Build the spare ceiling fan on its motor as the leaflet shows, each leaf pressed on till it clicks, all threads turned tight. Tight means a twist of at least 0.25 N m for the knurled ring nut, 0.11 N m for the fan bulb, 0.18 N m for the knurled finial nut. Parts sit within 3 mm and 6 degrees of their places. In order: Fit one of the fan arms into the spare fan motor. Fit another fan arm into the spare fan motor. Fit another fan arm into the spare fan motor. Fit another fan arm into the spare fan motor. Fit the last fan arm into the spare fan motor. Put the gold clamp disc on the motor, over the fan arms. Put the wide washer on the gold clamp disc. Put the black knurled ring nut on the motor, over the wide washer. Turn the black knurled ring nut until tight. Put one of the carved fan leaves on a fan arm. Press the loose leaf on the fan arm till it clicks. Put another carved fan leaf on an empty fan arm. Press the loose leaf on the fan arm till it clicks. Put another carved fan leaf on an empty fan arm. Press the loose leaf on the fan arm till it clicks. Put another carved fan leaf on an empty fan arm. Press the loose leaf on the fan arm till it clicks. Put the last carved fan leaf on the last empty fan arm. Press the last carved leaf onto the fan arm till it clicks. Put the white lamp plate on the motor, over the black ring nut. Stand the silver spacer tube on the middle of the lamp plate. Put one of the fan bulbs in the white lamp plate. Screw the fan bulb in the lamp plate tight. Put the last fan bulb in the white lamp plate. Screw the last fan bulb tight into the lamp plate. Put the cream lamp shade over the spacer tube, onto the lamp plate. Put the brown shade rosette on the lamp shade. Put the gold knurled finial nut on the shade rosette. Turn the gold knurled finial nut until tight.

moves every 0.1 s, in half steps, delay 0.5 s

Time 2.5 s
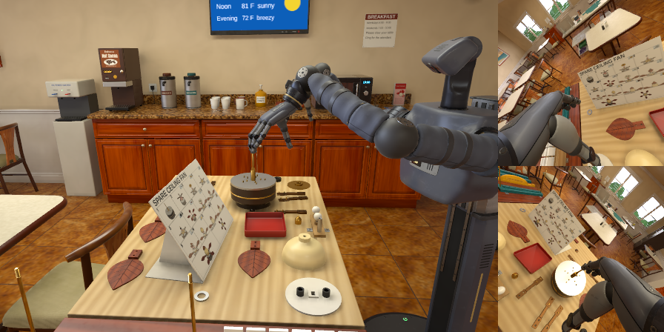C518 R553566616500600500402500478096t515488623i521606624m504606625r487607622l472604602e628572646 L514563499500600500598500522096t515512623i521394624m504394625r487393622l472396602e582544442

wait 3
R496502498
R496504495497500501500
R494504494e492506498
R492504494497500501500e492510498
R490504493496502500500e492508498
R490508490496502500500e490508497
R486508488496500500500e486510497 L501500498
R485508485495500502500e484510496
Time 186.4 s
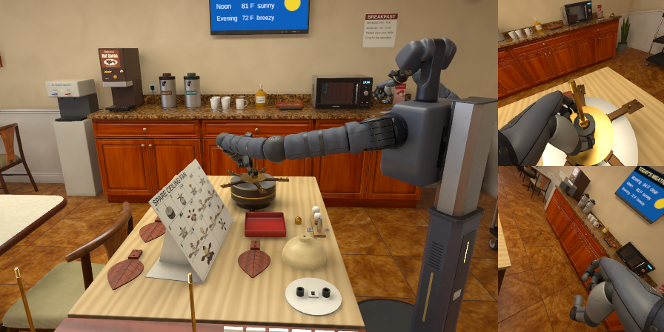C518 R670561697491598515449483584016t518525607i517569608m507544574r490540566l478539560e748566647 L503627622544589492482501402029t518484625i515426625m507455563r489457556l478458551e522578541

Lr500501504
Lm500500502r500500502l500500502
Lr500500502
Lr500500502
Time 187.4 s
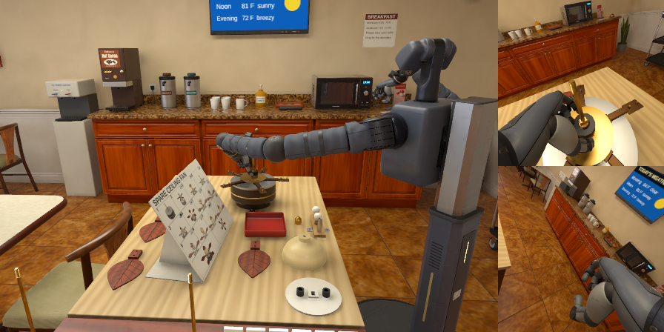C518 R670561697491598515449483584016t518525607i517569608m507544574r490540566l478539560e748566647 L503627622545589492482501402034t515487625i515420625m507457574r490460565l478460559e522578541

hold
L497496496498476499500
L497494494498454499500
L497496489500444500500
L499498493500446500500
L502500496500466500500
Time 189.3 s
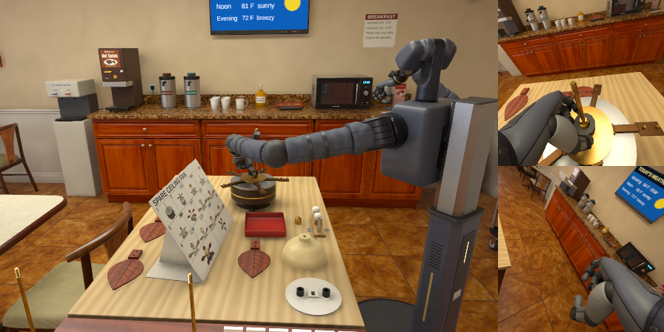C518 R670561697491598515449483584016t518525607i517569608m507544574r490540566l478539560e748566647 L503626622544589510523500403025t516482625i515426625m507457573r490460565l479461559e520576522

L499498502500518500500i503521495m500500497r500500497
L499498502500530500500t500478495m500500497r500500497l500500498
L501498503500538500500m500500497r500500497l500500498
L503498504500542500500
L503498504500540500500t497478494m500500497r499499498l500499498e508494570
L505500503498532499500
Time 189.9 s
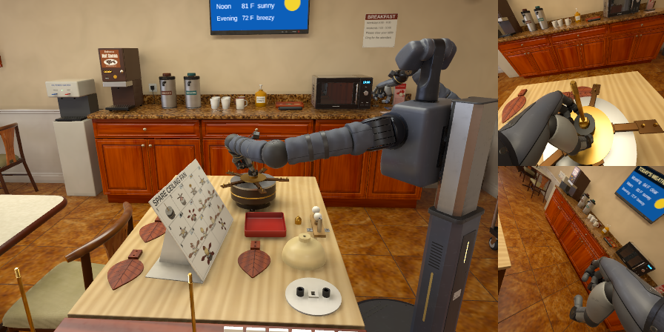C518 R670561697491598515449483584016t518525607i517569608m507544574r490540566l478539560e748566647 L503626622545589508519500402025t517481624i515427625m507457569r490460561l479460555e520577523

L506498501498522499500
L506498501500516500500t495479495i504521495m500499499r500498499l500499499
L506498501500516500500
L507498499497516501500
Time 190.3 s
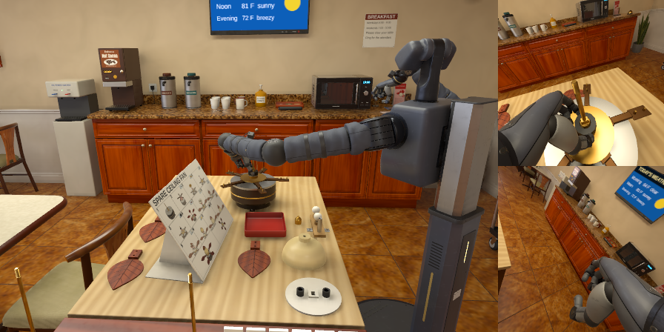C518 R670561697491598515449483584016t518525607i517569608m507544574r490540566l478539560e748566647 L502626622545589497493500400024t519481625i514427625m507457566r491460558l479460553e521578534

L507500499497516501500
L507500499498514499500
L507498499500512500500t494479495m500499499r500499499
L507498499500512500500
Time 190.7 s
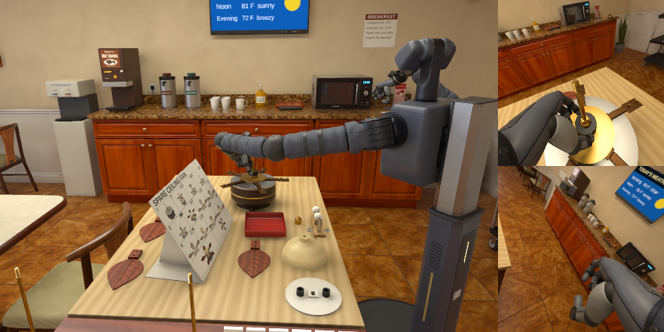C518 R670561697491598515449483584016t518525607i517569608m507544574r490540566l478539560e748566647 L502626622544589491478501402024t519480624i514427625m507456563r490458556l478459551e523577543

L507500499498512499500
L507500499498512499500
L508498498499510502500t493480495i504522495
hold
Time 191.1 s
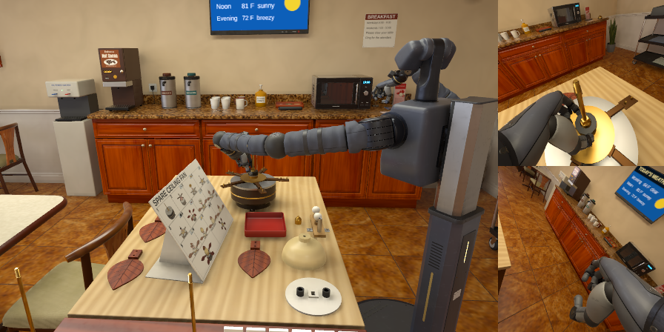C518 R670561697491598515449483584016t518525607i517569608m507544574r490540566l478539560e748566647 L502626622544589487470500405024t518480624i514427625m507456563r490458556l478459551e524577549

hold
L501498498500500500500
Lt493480494
hold
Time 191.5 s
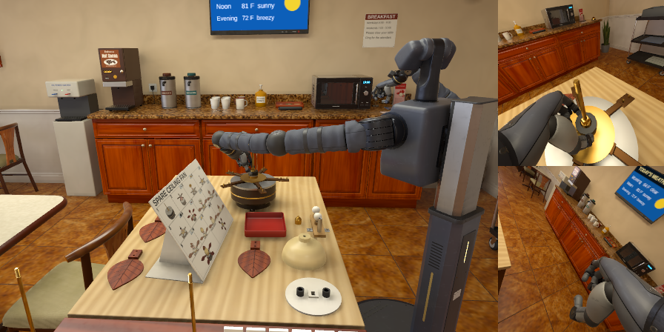C518 R670561697491598515449483584016t518525607i517569608m507544574r490540566l478539560e748566647 L502626623543589484464500407025t518480625i514427625m507455562r490457556l478459551e526576555

hold
L501498498500500500500
hold
hold
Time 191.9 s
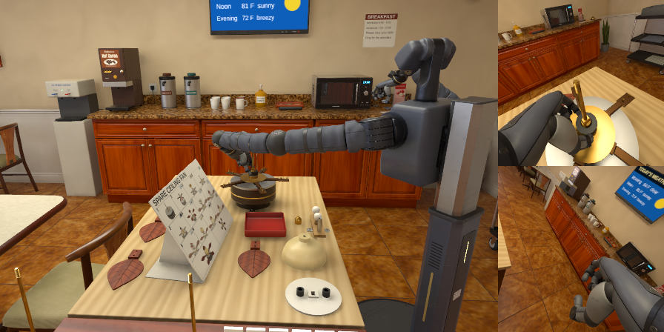C518 R670561697491598515449483584016t518525607i517569608m507544574r490540566l478539560e748566647 L502626623542589484465500406024t517480625i514427625m507455562r490457556l478459551e526576555

hold
Lt494481496i504521495
Lt496491498i502510498
Lt500501500i500499500
Lt500502500i500498500
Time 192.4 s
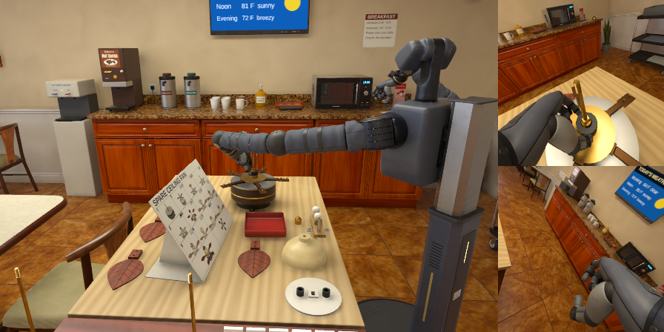C518 R670561697491598515449483584016t518525607i517569608m507544574r490540566l478539560e748566647 L502626623542589485466500406024t516480624i514427625m507455562r490457556l478459551e526576554

Lt500503500i500498500
Lt500503500i500497500
Lt500505500i501495500m500501503r500502502l500501501
Lm500502507r500501504l500501503
Lm500501508r500503505l501502506
Lt499501500m500501507r500501506
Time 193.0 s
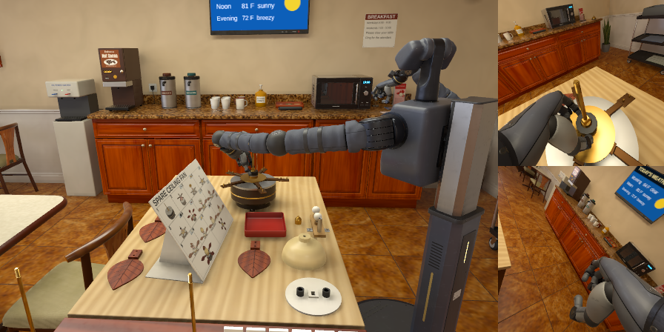C518 R670561697491598515449483584016t518525607i517569608m507544574r490540566l478539560e748566647 L502626623542589485465500406028t516482624i514425625m507455562r490457556l478459551e526576554

L500500500m500500505
Lr500499503l500500502
Lr500500502l500500502
L500500500r500500502
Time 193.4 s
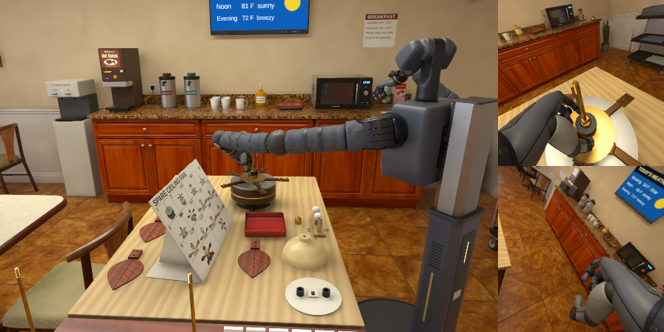C518 R670561697491598515449483584016t518525607i517569608m507544574r490540566l478539560e748566647 L502626622542589484465500406034t516487624i515420625m507456567r490459559l478460553e526576555

Ll500500501
Lr500500501l500500501
Rt500499501i500501503m500500502
Rt500493509i500510512m499501514
Rt501480516i501523516m498512534
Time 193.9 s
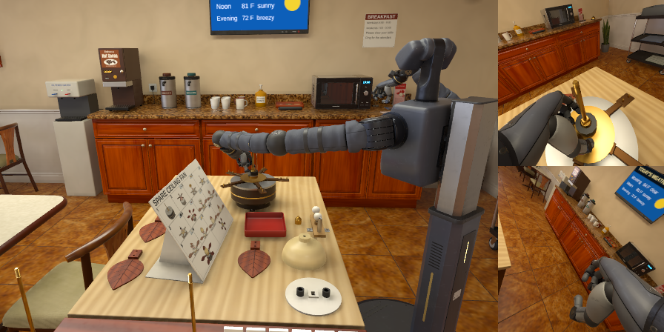C518 R670561697491598515449483584016t518525607i517569608m507544574r490540566l478539560e748566647 L502626622542589484465500406035t515487624i515419625m507457574r490460565l479461558e526576555

Rt501470514i503530511m499542545
Rt498472506i505521504m501554533
Rt498484500i505508500m502545514
Rt497493499i504504500m501525502
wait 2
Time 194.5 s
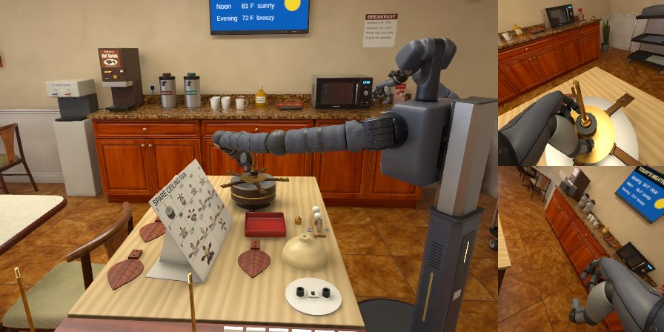C518 R670561697491598515449483584032t518516617i517582621m505545592r490540566l478539560e748566647 L502626623542589484465500406035t515487624i515419625m507457574r490460566l478461560e526576555

Ri500501500
R499504497t500504501i500491501m500495500 L500494500500502500500t500502500i500498500
R498522490504498497500t500513501i500485501m500488500 L498468499
R500544484510498494500t500515501i500487500m500488500 L498436499500500500500
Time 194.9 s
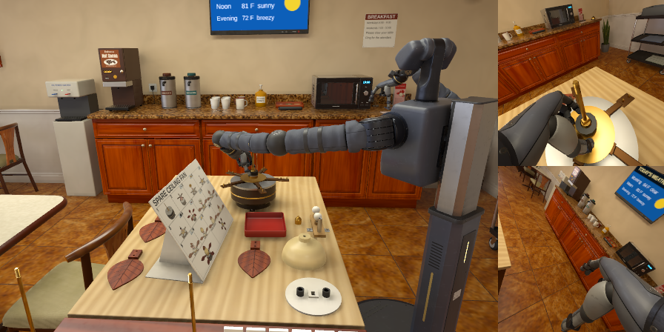C518 R670561697491598515449483584096t516489623i523603625m506603626r490540566l478539560e748566647 L502626623542589484465500406035t515487624i515419625m507457574r490460566l478461560e526576555

R499564477515496492500t500513500i500489500m500488500 L499408497500498500500
R498576470516496491500t500512500i500488500m500488500 L501390498
R497582467516496491500t500513500i500488500m500488500 L501382498
R495578470516496491500t500512500i500494500m500488500 L502384501
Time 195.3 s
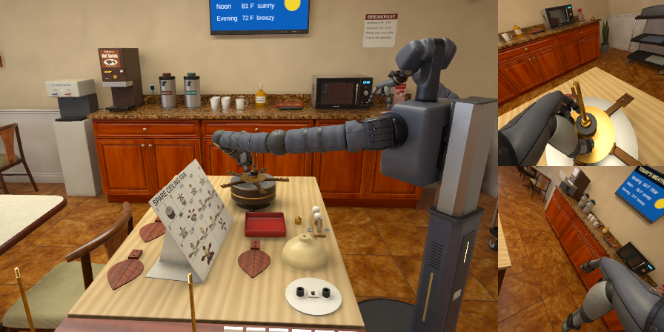C518 R670562696491598515449482584095t515491624i524599626m506603625r490540566l478539560e748566647 L502625623542589484464500407036t515488624i515418625m507457574r490460566l478461560e526576555

R497564476513496493500t500503500i500495500m500495500 L502386501
R498544483509496496500t500502500m500495500 L502386501500498500500e507430517
R500522491t500499500i500499500m500499500 L503388499503492504500e501438494
Rt500505499i500498499m500496499r500500499l501500499 L502396496505484507500
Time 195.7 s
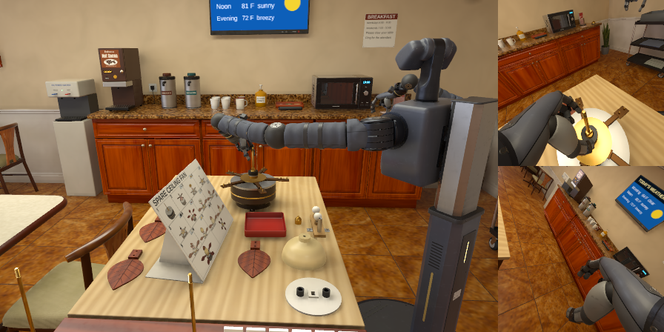C518 R670576691497597526445477580060t515509624i524582625m506586625r490540566l478539560e756567641 L502604622542589485465500406037t515489624i515418625m507457574r490460566l478461560e524568552

Rt500503500i500499500m500498500r500500501l501500500 L507418495508474511500
Rt500503500i500498500m500498500r500501500 L513436493509468514500
Rt500500501i500500501m501500500r500500501 L524452490509464516500
R500500500t500499500 L541474490509464516500
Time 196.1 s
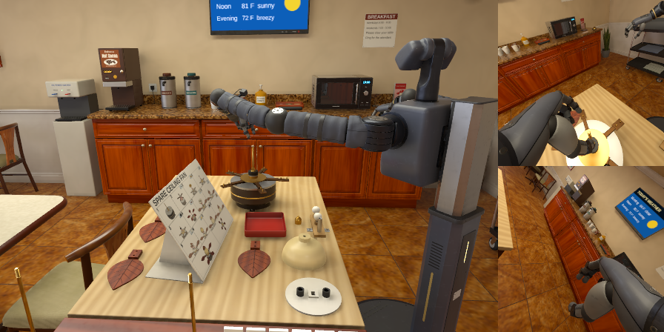C518 R669588687501594534442473577045t515516624i524576625m506577625r490540566l478539560e761565635 L502579623542590485466500406037t515489624i515418625m507457574r490460566l478461560e525555554

Ri500501500m500501500 L556492489508464518500
L559498479506462519500
L552498458507456522500
L534500436506452523500
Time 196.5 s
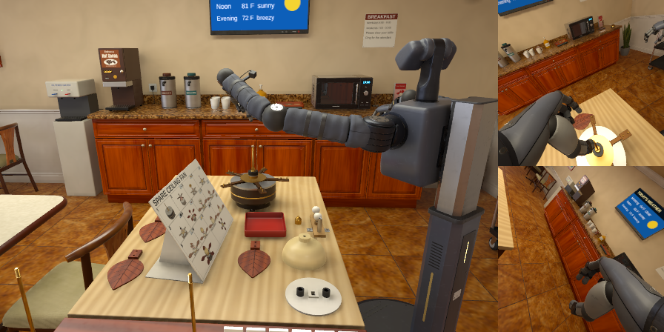C518 R669588687501594534442473577040t515519624i524574625m506574625r490540566l479539559e761565635 L504562622535594498485503401037t515489624i515418625m507457574r490460566l478461560e522550542

L506500424503450524500
L487500432501454523500
L480500448500462518500
L485500469496476512500
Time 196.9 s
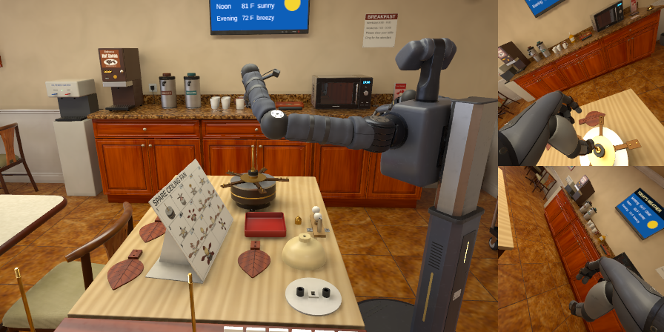C518 R669589687501594534442473577042t515518624i524575625m506575625r490540566l479539560e761565635 L514560619519598511513508401037t515489624i515418625m507457574r490460566l478461560e519552522

L493500487497490505500
hold
hold
hold
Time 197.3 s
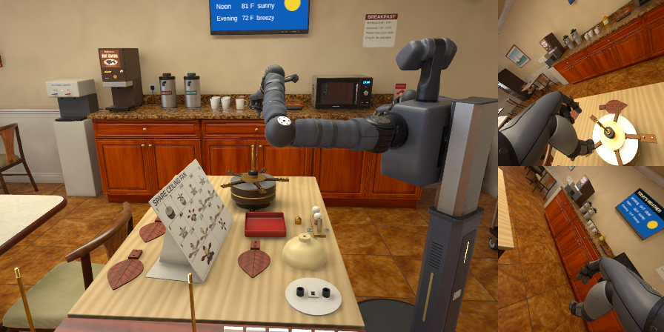C518 R670588687501594534442472577042t515518624i524575625m506575625r490540566l479539560e761565635 L514560604496599517545517412037t515489624i515418625m507457574r490460566l478461560e522554504

B500500494
B500500483
B500500470
R504500500 B500500458
L503498504 B500500448
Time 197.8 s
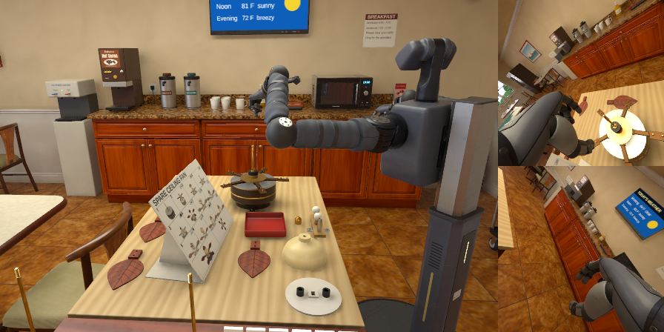C518 R669588687501594534442473577042t515518624i524575625m506575625r490540566l479539560e761565635 L512560601491598515551518416037t515489624i515418625m507457574r490460566l478461560e522554501

R503500499500502500500 B500500439
L502500501 B500500432
R502500501 L502500501 B500500427
B500500424
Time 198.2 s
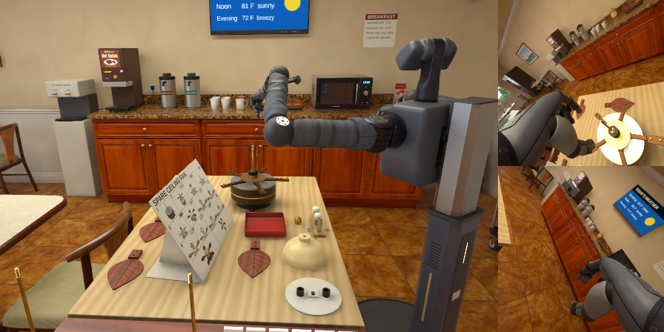C518 R676588686503594534445473579042t515518624i524575625m506575625r490540566l479539560e765566630 L515560608492598516547517413037t515489624i515418625m507457574r490460566l478461560e521554508

B500500423
R501500498 B500500424
B500500428
B500500435
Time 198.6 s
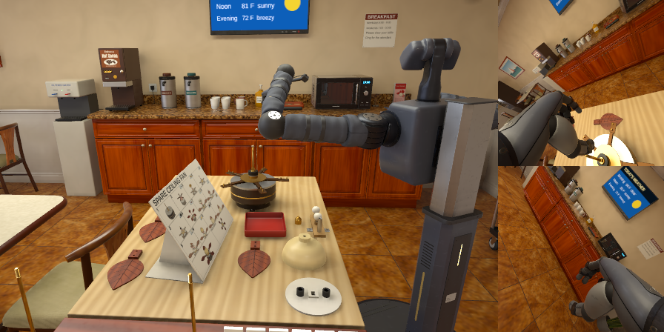C518 R703588681509594533461473588042t515518624i524575625m506575625r490540566l479539560e780565609 L530560632495598517531517406037t515489624i515418625m507457574r490460566l478461560e517554533

B500500443
R497500501 B500500452
L498500499 B500500463
L496500498 B500500476
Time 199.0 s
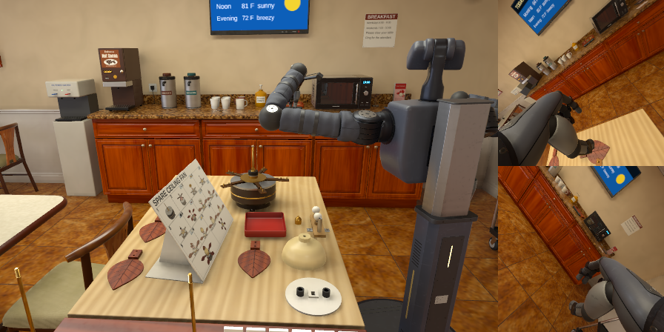C518 R735589667516594530482473595042t515518624i524575625m506575625r490540566l479539560e793565579 L555560660499599517508517402037t515489624i515418625m507457574r490460566l478461560e520554566

R497498501 B500500488
L495500497 B502500497
B507500501
R499500502 B514500501
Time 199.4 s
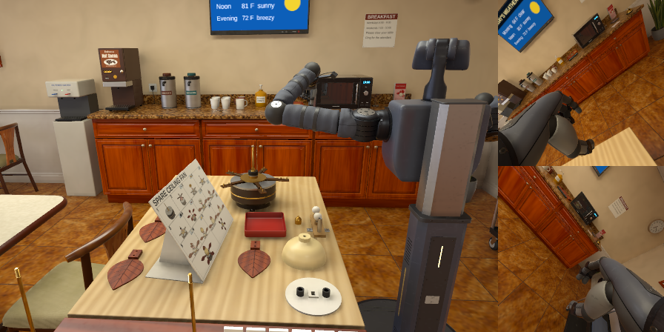C518 R756589651521594527499473596042t515518624i524575625m506575625r490540566l479539560e799565555 L579560676502599517491517402037t515489624i515418625m507457574r490460566l478461560e527554590

R500502504500498500500 B520500500
B527500500
B533500500
B539500501
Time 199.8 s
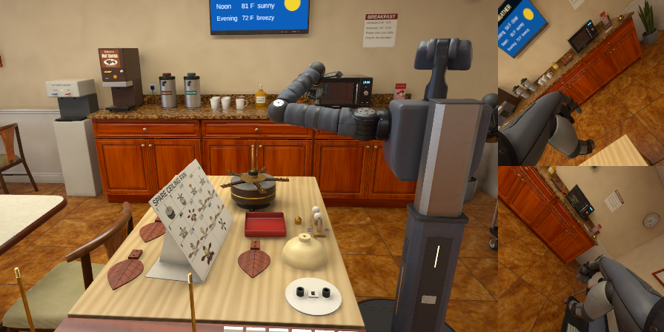C518 R761588647522594526504472596042t515518624i524575625m506575625r490540566l479539560e799566549 L585560679503598517486517402037t515489624i515418625m507457574r490460566l478461560e530554596

B544500500
B549500500
B554500500
R501502503 B558500500
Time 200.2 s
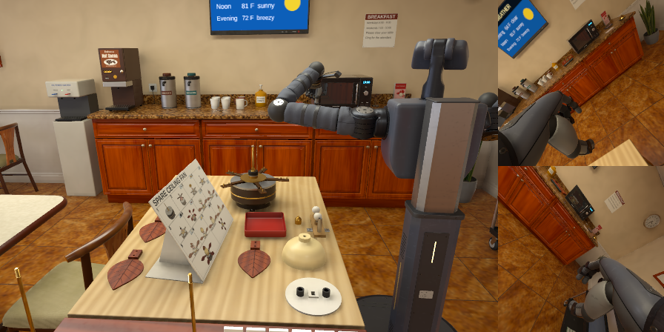C518 R762588655522594527503472596042t515518624i524575625m506575625r490540566l479539560e800565557 L586560687503598517486518403037t515489624i515418625m507457574r490460566l478461560e531554604

B562500500
B566500500
B568500500
B570500500
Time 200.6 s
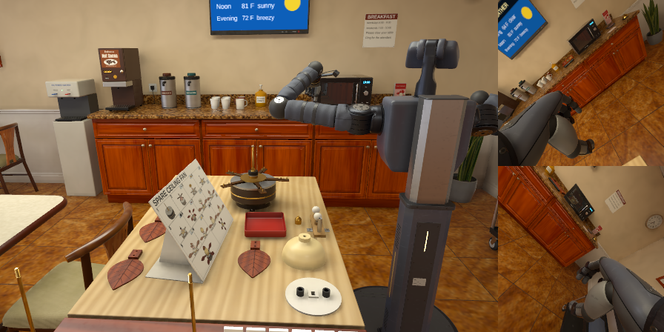C518 R765588674522594527503472596042t515518624i524575625m506575625r490540566l479539560e803565576 L588560706503598517486518402037t515489624i515418625m507457574r490460566l478461560e533554622

B572500500
B573500500
B573500499
B573500499
